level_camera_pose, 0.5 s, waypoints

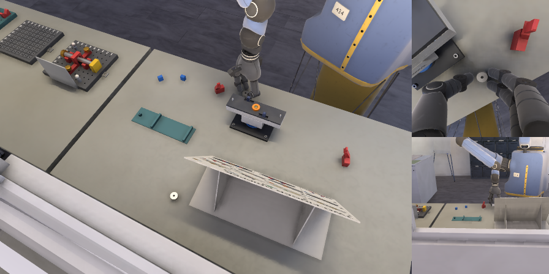R 106 865 736, -1 100 0, -43 0 90, 29, tips 0 -26 176, 15 25 178, -15 25 178. Base. Camera 1746, -5 85 52, 100 6 0
R526716434499600500457500590029t500500500i500500500m500500500 B500500500

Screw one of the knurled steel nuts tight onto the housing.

R526719434499600500457500590023t500504500i500495500m500495500
